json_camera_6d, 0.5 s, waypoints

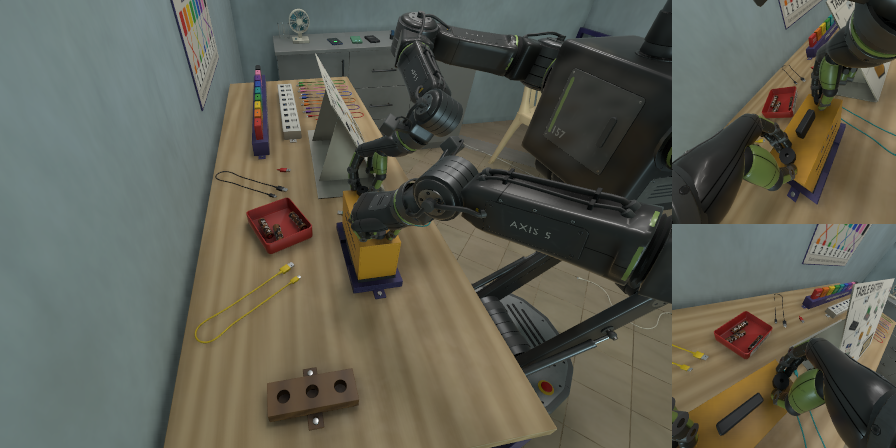R 60 -77 725, -20 85 49, -65 -49 58, 24, tips 15 27 124, 24 66 125, 6 67 125, -10 43 56, -22 42 51. L 82 14 622, 14 54 83, 88 32 -36, 24, tips 16 -28 124, 24 -67 126, 6 -68 125, -10 -43 56, -22 -42 51. Base. Camera 566, 0 -74 -67
{"right": {"position": [0.060, -0.077, 0.725], "rotation": [-0.733, 0.200, -0.650, -0.649, -0.492, 0.580], "gripper": 0.024, "thumb": [0.015, 0.027, 0.124], "index": [0.024, 0.066, 0.125], "middle": [0.006, 0.067, 0.125], "ring": [-0.010, 0.043, 0.056], "little": [-0.022, 0.042, 0.051]}, "left": {"position": [0.082, 0.014, 0.622], "rotation": [0.456, -0.782, 0.425, 0.878, 0.318, -0.357], "gripper": 0.024, "thumb": [0.016, -0.028, 0.124], "index": [0.024, -0.067, 0.126], "middle": [0.006, -0.068, 0.125], "ring": [-0.010, -0.043, 0.056], "little": [-0.022, -0.042, 0.051]}, "base": [0.000, 0.000, 0.000]}

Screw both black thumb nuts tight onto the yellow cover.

{"right": {"position": [0.059, -0.079, 0.726], "rotation": [0.088, 0.398, -0.913, -0.995, 0.079, -0.061], "gripper": 0.033, "thumb": [0.015, 0.023, 0.124], "index": [0.024, 0.070, 0.125], "middle": [0.006, 0.072, 0.126], "ring": [-0.010, 0.041, 0.063], "little": [-0.021, 0.040, 0.058]}, "left": {"position": [0.084, 0.014, 0.623], "rotation": [-0.006, -0.859, 0.512, 1.000, -0.010, -0.005], "gripper": 0.032, "thumb": [0.015, -0.023, 0.124], "index": [0.023, -0.070, 0.126], "middle": [0.007, -0.070, 0.125], "ring": [-0.010, -0.040, 0.065], "little": [-0.022, -0.040, 0.056]}, "base": [0.000, 0.000, 0.000]}
